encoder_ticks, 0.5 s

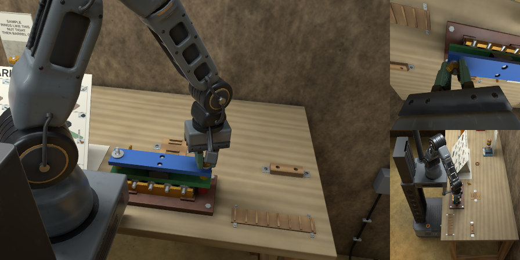R joints 53 19 130 0 31 -73, 264 -271 974, 0 0 -100, -35 94 0, 21. Torso joints 584. Base. Camera -348 -308 1522, 80 9 -60, 13 -99 3
2649,2263,3529,2046,2401,1216,21,584,0,0,2048

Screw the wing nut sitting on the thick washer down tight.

2649,2265,3527,2048,2402,1577,12,584,0,0,2048
